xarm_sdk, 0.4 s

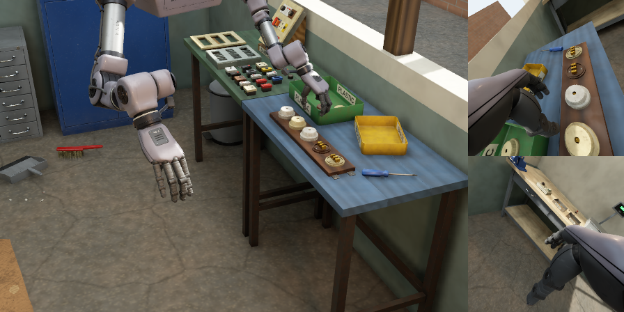R 592 -424 1086, 0 0 -100, 100 0 0, 96, tips 15 -12 123, 26 105 124, 5 106 125, -16 106 122, -40 102 103. L 201 440 864, -1 1 -100, -97 -23 1, 61, tips 15 -9 125, 24 -85 125, 5 -85 125, -11 -40 66, -27 -37 59. Base. Camera 1579 -1010 1820, -68 53 -50, 62 79 0
right.set_servo_cartesian([592.0, -424.4, 1086.5, 180.0, 0.1, 90.0])
right.set_gripper_position(850)
right.move_thumb(15.0, -12.0, 123.1)
right.move_index(25.9, 105.4, 124.4)
right.move_middle(5.0, 106.3, 125.3)
right.move_ring(-16.1, 106.2, 121.7)
right.move_little(-39.7, 102.0, 103.2)
left.set_servo_cartesian([200.9, 440.1, 864.3, 179.6, 0.5, -76.6])
left.set_gripper_position(543)
left.move_thumb(14.7, -8.5, 124.6)
left.move_index(23.9, -84.8, 125.4)
left.move_middle(5.0, -84.8, 125.1)
left.move_ring(-11.3, -40.3, 66.0)
left.move_little(-27.0, -37.3, 59.2)
base.move(0.0, 0.0, 0.0)

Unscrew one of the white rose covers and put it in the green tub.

right.set_servo_cartesian([592.1, -424.6, 1086.6, 180.0, 0.1, 90.0])
left.set_servo_cartesian([223.8, 407.8, 859.5, 179.7, 0.2, -108.8])
left.move_thumb(14.8, -8.1, 124.6)
left.move_index(24.4, -84.9, 125.4)
left.move_middle(5.0, -85.0, 125.1)
left.move_ring(-11.3, -40.3, 66.1)
left.move_little(-27.4, -37.6, 58.5)
base.move(0.1, -0.1, 0.0)
